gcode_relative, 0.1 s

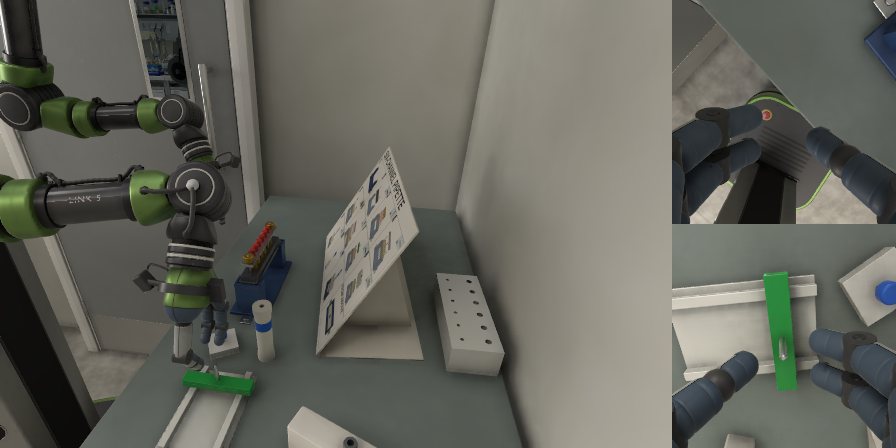R 369 -293 95, 1 3 -100, 35 94 3, 30, tips 0 -24 145, 12 23 146, -12 23 146. L 364 109 120, 11 13 -99, 37 -93 -8, 26, tips 0 22 145, 12 -21 147, -12 -21 147. Base. Camera 471 -734 533, 19 86 -47, 98 -20 2

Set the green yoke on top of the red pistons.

T1 G91 G1 X2.0 Y-0.6 Z-10.6 A0.0 B0.1 C0.2 S30.4
T2 G91 G1 X0.0 Y0.0 Z0.0 A0.0 B0.0 C0.0 S26.0
